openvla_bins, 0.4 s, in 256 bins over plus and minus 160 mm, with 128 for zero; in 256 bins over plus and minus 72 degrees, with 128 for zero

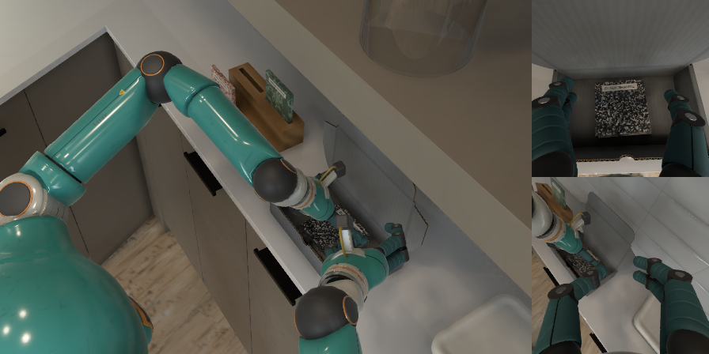R 161 92 912, 39 -30 87, 89 -12 -44, 36, tips 0 -27 146, 12 26 147, -12 26 147. L 146 65 1173, 56 25 79, 45 70 -55, 126, tips 0 73 146, 12 -72 147, -12 -72 147. Base. Camera 1002, 0 -66 -75

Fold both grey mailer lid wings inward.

129 110 149 110 147 115 73 128 128 128 128 128 128 128 128 128 87 70 134 125 140 126 254 128 128 128 128 128 128 128 128 128 128 128 128
